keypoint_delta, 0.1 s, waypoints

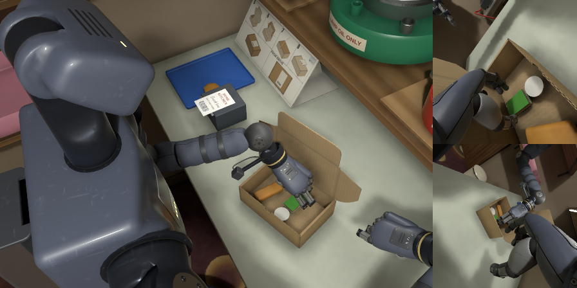R 271 887 413, 10 90 43, -88 -12 46, 47, tips 15 5 124, 15 89 125, 6 44 74, -10 41 66, -22 39 60. L 118 1016 619, 21 96 16, -63 0 78, 52, tips 15 -13 124, 23 -80 125, 6 -80 126, -10 -40 66, -21 -39 59. Base. Camera 1064, -8 78 62, 100 10 0

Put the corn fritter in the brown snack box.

R500500500497499501505500499t500500500i500499500m500500500r500500500l501500499 L500460500497500503503500497t500501500i500499500m500499500r500501499l500500500 B500500500
